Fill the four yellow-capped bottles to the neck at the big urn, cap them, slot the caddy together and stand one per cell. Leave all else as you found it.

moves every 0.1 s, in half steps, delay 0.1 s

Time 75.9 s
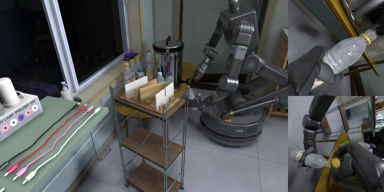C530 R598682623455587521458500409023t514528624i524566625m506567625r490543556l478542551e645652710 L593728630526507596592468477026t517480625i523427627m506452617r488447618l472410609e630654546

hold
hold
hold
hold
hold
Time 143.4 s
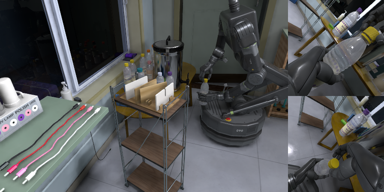C530 R614679613499600500408500461036t515521624i524572625m506572625r490540566l478539559e660659692 L607712620433505574575502567030t518482625i524429628m504446618r487443619l472411609e684652564

hold
hold
L498498501
hold
hold
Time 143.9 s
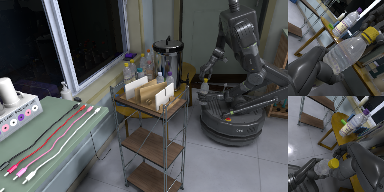C530 R614679613499600500408500461036t515521624i524572625m506572625r490540566l478539559e660659692 L607712620433505574575502567030t518482625i524429628m504446618r487443619l472411609e684652564

hold
Rt500505500i500496500m500495500
Rt500511500i500490500m500489500
Rt500503500i500497501m500498500
Rt501505499i499500500m500498499r500500499
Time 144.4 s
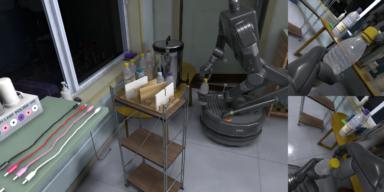C530 R614679613499600500408500461027t515526624i524568625m506568626r490540566l478539559e660659692 L607712620433505574575502567030t518482625i524429628m504446618r487443619l472411609e684652564

Rt501512496i499498498m500495497r500500497l500500498
Rt502518495i499494498m500492497l501500497
R500498500500482500500t501516495i499493498r500500497 L501500502500508500500
R500498500500452500500t501513497m499491497r500500497l501501498e453488548 L504500503500522500500
R498498501500420500500t500510498i499495500m499493498l500500498 L505500504500534500500
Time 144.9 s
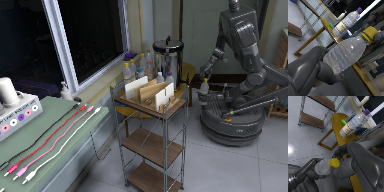C530 R614679613500600501409500458024t516528624i524567625m507568625r490540563l479540557e660659693 L607712620434505575576502566030t518482625i524429628m504446618r487443619l472411609e684653563

R498498501499396498500t500511497i499495499r500500497l500500498 L505500504500538500500
R498498501499382498500t499514496i499494498m500492497l500500498 L506498506500540500500
R498498501499376498500t499516495i499493498r500501497l500501498 L505498504500542500500
R498498501499376498500t499517495m500491497l500501498 L506498503500542500500
R498496501501376497500l500501498 L506498503498540501500
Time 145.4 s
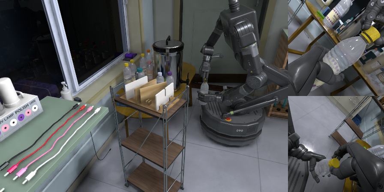C530 R614679613499600501470501405024t516528624i523566625m506567625r490540559l479540553e635649710 L609712622460505592592501540030t518482625i524429628m504446618r487443619l472411609e676653549

R500496500501378497500r500501498 L508498502498540501500
R500496500499376498500 L508498502500540500500
R500498500499374498500 L507500501500540500500
R500498500501376497500t499516495r499502499 L507500501498540501500
R502496499501384497500 L507498501498540501500
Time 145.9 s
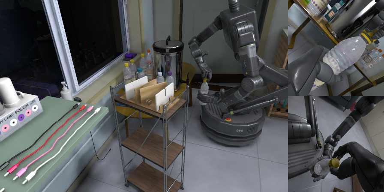C530 R613679613499600501558501419024t516528624i523566625m506567625r490542556l478541551e607633705 L612712623490504599599501510030t518482625i524429628m504446618r487443619l472411609e663652538

R502496499501396497500 L507498501498540501500
R502496499499422498500 L507498501500542500500
R502496499500460500500 L509498500500542500500
L509498500497540499500
Rt498516495 L507498501497540499500
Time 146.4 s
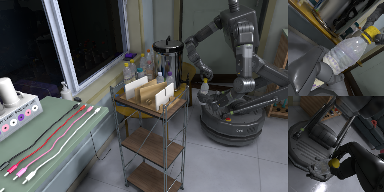C530 R613679613500600500599500489024t516528624i523566625m506567625r490543556l478541551e598627688 L615712622527504596596502473030t518482625i524429628m504446618r487443619l472411609e647651532

Rt497511497i500496499m501494498 L504498500500532500500
L502500499500518500500
Rt497512497
Rt498511497
Rt499512497
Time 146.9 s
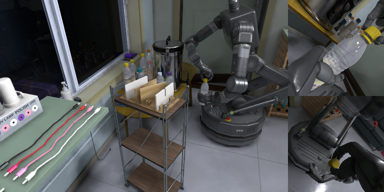C530 R613679613500600500599500489025t514527624i524566625m507567625r490543556l478541551e598627687 L617712622546505589589502454030t517482625i524429628m504446618r487443619l472411609e638650532

Rt499510497i500497499m499494498
Rt500503500i500499500m500498500
R501498502500506500500t500499500i500501500m500501500
R501498502500532500500t500499500i500502500 L499498503500486500500
R501498502500564500500t500499500i500502500m500502500 L496498505500472500500
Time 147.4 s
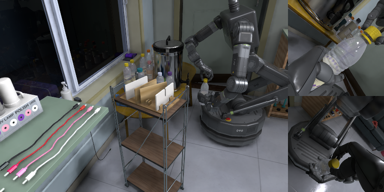C530 R613679613500600500599500488027t514526624i524567625m507568626r490543556l478541551e598627688 L617712622546505589589502454030t517482625i524429628m504446618r487443619l472411609e638649532

R503498501500594500500t500498500i500503500m500503500 L496498505499462498500
R503498501498612501500i500503500m500503500 L495496503499460498500
R501500502498620501500t500498500i500501500 L494498501500460500500
R501500502498622501500 L494498501500460500500
R503498501498622501500i499500500m500501500r500499502l500500502 L494498501500458500500
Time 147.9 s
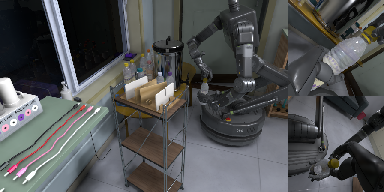C530 R613679613500600501564501423033t514523624i524570625m507571625r490543556l478541551e608633705 L614712623519505598598502481030t517482625i524429628m504446618r487443619l472411609e651651533

R503498501498622501500t501499500i500501500r501496503l500499504e604562533 L494498501500458500500
R502498499498624501500r500499505l500499503 L493498499500460500500
R500498500499622503500i500501501r500499503l501498505 L493498499500460500500
R500498500501624502500r500501505l500500503 L495498498500460500500
R500498500501622502500i500501500r500499505l500500502 L495498498500460500500i500502500m500503498
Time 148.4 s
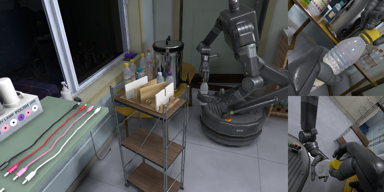C530 R613679613500600500468500405035t515522624i524571625m507572626r490541560l478540555e633648711 L611712622485505599599502515030t517482625i524428628m504447617r487444619l472411609e666652540

R502498499501610502500r500499504l501500502 L494500497500460500500
R501498502501592502500r500500502l501499502 L494500497500460500500i500503500m501504498
R501498502501558502500r500500501e549516447 L495498498500460500500t500492499m501504497
L494498497500460500500
R500500500503504501500 L494498497499460498500m500504497
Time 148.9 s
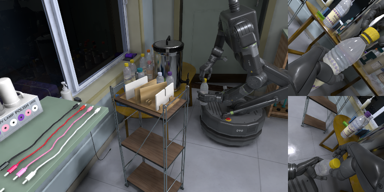C530 R613678613500600499410500457036t515522624i524572625m507573626r490540565l479539559e657659694 L609712621457505590590502543030t517482625i524428628m504448617r487444619l472412609e679653552

Rm500499499 L494500497499462498500
L496498497500474500500
Rm499498499
Rm499498500
L498500501502500499500
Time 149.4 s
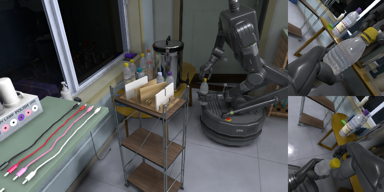C530 R613678613499600500408500461036t515522624i524572625m507573625r490540566l479539559e656659694 L607712620433505574575502567029t517482625i524428628m504448617r487444619l472412609e684653564

Rm500498500
hold
L500498500
L499498498502502504500
L499496498503502505500
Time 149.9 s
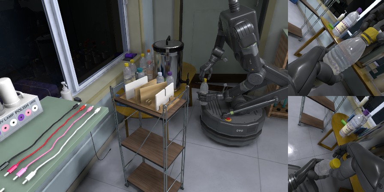C530 R613678613500600500408500461036t515522624i524572625m506573625r490540566l479539559e656659694 L606712620433505574574502567029t517482625i524428628m504448617r487444619l472412609e684653564

L498496496503502505500
L502498499502500504500
hold
Rm500501500
hold
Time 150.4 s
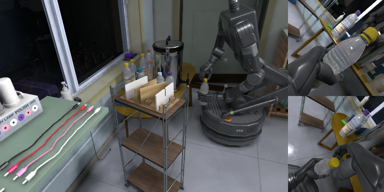C530 R613678613500600500408500461035t515522624i524572625m506571625r490540566l479539559e656659694 L606712619433502575575504566029t517482625i524428628m504448617r487444619l472412609e682653564

hold
Rt500506500i500495500m500494500
Rt500511500i500489500m500489500
Rt500504500i499499500m500499500
Rt501507498i499498499m500498498r500500498l500500499
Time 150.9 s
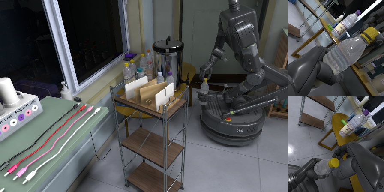C530 R613678613500600500408500461026t515526625i524568625m506567626r490540566l479539559e656659694 L607712620433501575575504566029t517482625i524428628m504448617r487444619l472412609e682653564

Rt502515495i499496498m500495497r500500497l501500497
Rt502516495i499492498m500492497
R500496500500492500500t501516495i499490498m500490497r500500497l501501497 L500500500500508500500
R500492500500478500500r500500497 L501498502500520500500
R500492500500448500500l500500498 L502498504500532500500
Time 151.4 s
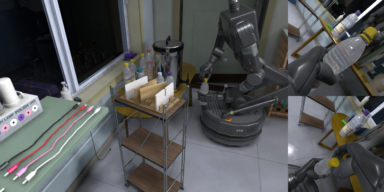C530 R614679613500600500409500460024t515529624i524568625m506568625r490540563l479539556e656659694 L607712620434501576575504565029t517482625i524428628m504448617r487444619l472412610e682653564

R500494500500414500500r500500497l500500498 L505500504500536500500
R498494501500388500500e386450583 L505502504500538500500
R498494501499378498500m500492497r500501497l500501498 L505500504500538500500
R500494500501378497500 L504500503500538500500
R502494499501378497500 L506500503502538499500
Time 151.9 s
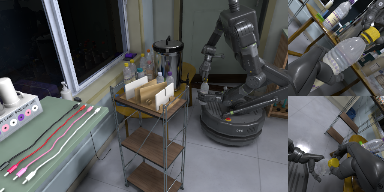C530 R613678613499600501457500410023t515529624i524567625m506567625r490540558l479540553e636650709 L609711621458501591591504542029t517482625i524428628m504448617r487444619l472412610e676653551

R500494500499378498500r499501499l500501499 L506500503500538500500
R500494500498378496500 L505500502500538500500
R500494500500384496500 L505500502500538500500
R502494499501398497500r500501499l500501499 L505500502500538500500
R502494499499424498500 L507500501499538498500
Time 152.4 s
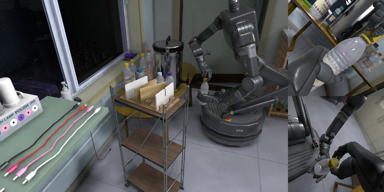C530 R613678613499600501553501415024t515528624i524567625m506567625r490542557l478541552e609633708 L611711623487501599599504513029t517482625i524428628m504448617r487444619l472412609e665653541

R504494500499460498500 L506500499499538498500
R503494501 L507500501500538500500
R503494501500498500500 L507500501500538500500
L504500500501530497500
L504502498499518498500
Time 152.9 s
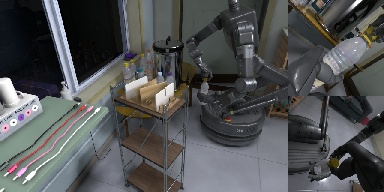C530 R613678613500600500578500438024t515528624i524567625m506567625r490542556l478542551e603630701 L614711623518501598598505482029t517482625i524428628m504448617r487444619l472411609e652652535

L502502499
hold
hold
R501498502
hold
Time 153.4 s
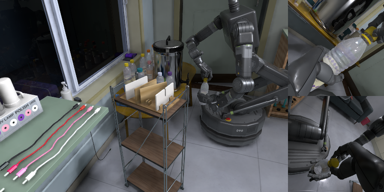C530 R613678613500600500578501438024t515528624i524566625m506567625r490542556l478542551e603630701 L615711623525501597597505475029t517482625i524428628m504448617r487444619l472411609e648651534

hold
hold
R501498502
hold
hold
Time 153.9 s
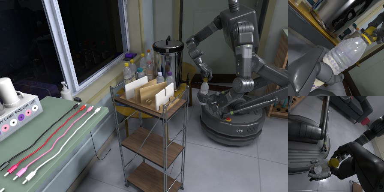C530 R613678613500600500578500438024t515528624i524566625m506567625r490542556l478542551e603630701 L615711622525501597597504475029t517482625i524428628m504448617r487444619l472411609e648652534

hold
Rt500516496i499493498r500501500
R502494499t500508498i500497499m500497499
R502492499500506500500t501500500i500501500m500501500r500499500 L500498500502498499500
R502492499500532500500t500499500r500499500 L498498501502486499500
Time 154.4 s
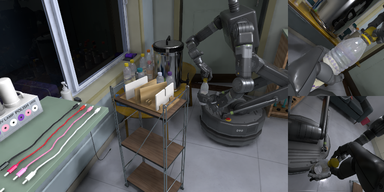C530 R613678613500600500578500438024t515528624i524567625m506567625r490543556l478542551e603630701 L615712622525501597597504475029t517482625i524428628m504448617r487444619l472411609e648652534

R503496501500562500500t500499500i500502500m500502500 L496500502501474497500
R504498503500588500500t500499500i500502500m500502500 L495498503501466497500
R504498503498602501500t501498500i500503500m500503500 L494498501500464500500
R503498501499612503500t501498499 L493498499500464500500
R502498499499616503500i500502500 L496498500500464500500
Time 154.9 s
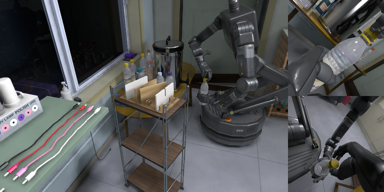C530 R613677613500600501536501407031t515524624i524570625m506570625r490542556l478542551e612635711 L613712623505500600600504495029t517482624i524428628m504448617r487444619l472411609e657653537

R500498500498616501500t500498500r500498502l500499501e613574495 L495498498500464500500
R500500500498616501500r500499506l501497503 L495498498500462500500
R501500502501614502500r500499505l501498506 L495498498500462500500
R500498500501612502500m500501500l500499504 L495498498500464500500
R500498500501602502500r500500502l500500502 L494498497500464500500
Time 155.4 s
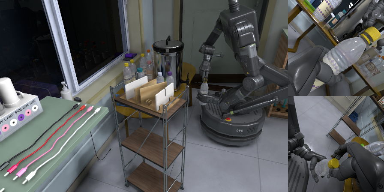C530 R613677613500600500445500417035t515522624i524572625m506571625r490540561l479540554e638651708 L610712622474501597597504526029t517482624i524428628m504448617r487444619l472412609e670654545

R501500502501586502500r500500502l500500502e576532426 L494498497500464500500
R501500502503554501500r500500502 L496500497499464498500
R501500502503524501500r500500502 L496500497499464498500
Rr500500502l500500502 L494500497500464500500
Rr500500502 L494498497500464500500
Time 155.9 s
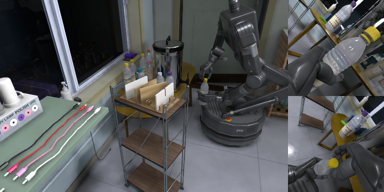C530 R613677613500600500408500462035t515522624i524572625m506572625r490540564l478540558e653659694 L608712621447501585585504553029t517482624i524428628m504448617r487444619l472412609e679654557

L496498497500476500500
Rl501499501
hold
hold
L503496501
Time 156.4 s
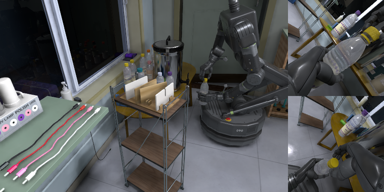C530 R614677613500600500408500462035t515522624i524572625m506572625r490540566l479539560e653659694 L606711620433501575575504567029t517482624i524428628m504448617r487444619l472412609e682653564

L503494501
L503494501498502501500
hold
hold
hold
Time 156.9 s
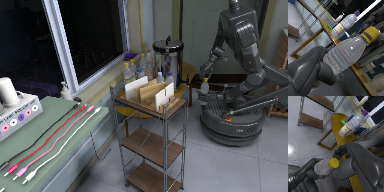C530 R614677613500600500408500462035t515522624i524572625m506572625r490540566l479539560e653659694 L607711620434501575575504566029t517482624i524428628m504448617r487444619l472412609e683653564

R500500500500476500500
R500500500500450500500
R498498501500434500500
R498498501500436500500e439472555
R500498500499458498500
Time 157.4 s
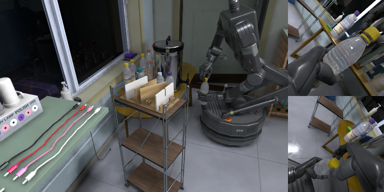C530 R613677613499600501421500439035t515522624i524572625m506572625r490540566l479539560e648656701 L607711620434501575575504566029t517482624i524428628m504448617r487444619l472412609e683653564

hold
hold
hold
Rt500502500i500497500m500497500
Rt500508500i500492500m500492500
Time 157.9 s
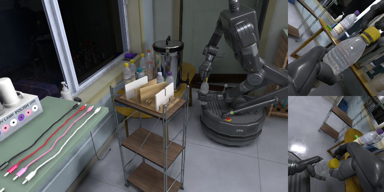C530 R614677613500600500433500425035t515522624i524572625m506572625r490540566l479539560e642654705 L607711620434501575575504566029t517482624i524428628m504448617r487444619l472412609e683653564

Rt500501500i499500500m500499500
Rt500507499i499497499m500497499r500500499l500501499
Rt501514497i499495499m500495498r500500497l500500497
Rt501519495i499491498m499491497l501500497
R500498500500504500500r500500497l501500497
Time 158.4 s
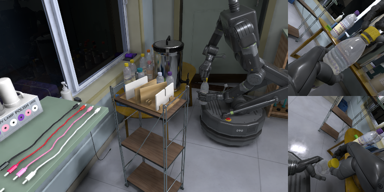C530 R614677613500600500433500426025t515527624i523567625m507568625r490540565l479539559e642654705 L607711620434501575575504566029t517482624i524428628m504448617r487444619l472412609e683653564

R500498500500524500500t501517495i499491498m500491497r500500497l501501497
R500498500500546500500r500500497
R500500500501562502500r500500497l500500498
R500500500501562502500t503517495r500500497l500500498e552520445
R500498500501542502500
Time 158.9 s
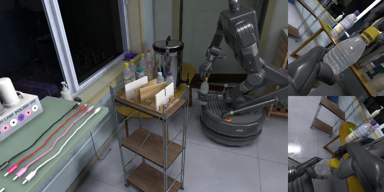C530 R613677613500600500420500440024t514528624i524566625m507567625r490540560l479540555e649657699 L607711620434501575575504566029t517482624i524428628m504448617r487444619l472412610e683653564

R500498500500518500500
Rm499491497r499501498l500501498
hold
hold
Rt503517495r500502499l500501499
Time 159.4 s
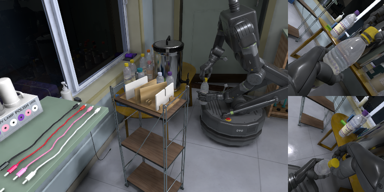C530 R614677613500600500408500461024t514528624i524566625m506567625r490541557l479541551e653658694 L607711620434501575575504566029t517482624i524428628m504448617r487444619l472412610e683653564

R500498500500498500500
R500494500500484500500 L503500501500508500500
R500490500500466500500 L504500503500518500500
R498490501500434500500 L504500503500526500500
R497492499500408500500e410462573 L503500501499526498500
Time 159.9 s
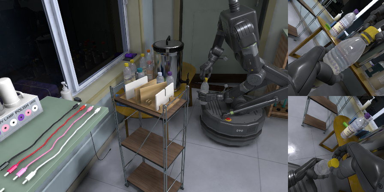C530 R614677613500600500412500452024t516528624i524566625m506567625r490542556l478542551e651658697 L607710620438501578578504562029t517482624i524428628m504448617r487444619l472412610e682653561

R498492501500402500500e397450570 L503502501499526498500
R500492500499416498500 L502502504500524500500
R501496502499446498500 L501498502501518502500
hold
hold
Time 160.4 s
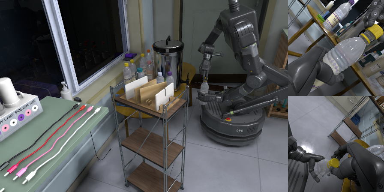C530 R613676613499600501461500408024t516528624i524566625m506567625r490542556l478542551e632648710 L608711621455501589589504545029t517482624i524428628m504448617r487444619l472412610e678653553

hold
hold
R498488501
R496476502501500502500
R486464507504500507500
